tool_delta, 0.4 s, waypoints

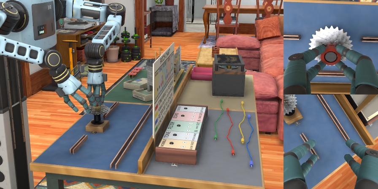R -213 473 1424, 48 85 24, 68 -18 -71, 61, tips 19 -39 131, 19 39 131, -19 39 131, -19 -38 131. L -197 535 1676, 0 100 0, 21 0 98, 19, tips 19 18 129, 19 -18 130, -19 -17 130, -19 18 130. Base. Camera 1482, 0 29 96, 100 1 0

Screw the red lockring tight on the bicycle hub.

R501499500500500500501t500499500i500500500m500500500r500499500 L500500498500500442509t500505500i500495500m500495500r500505500 B500499500
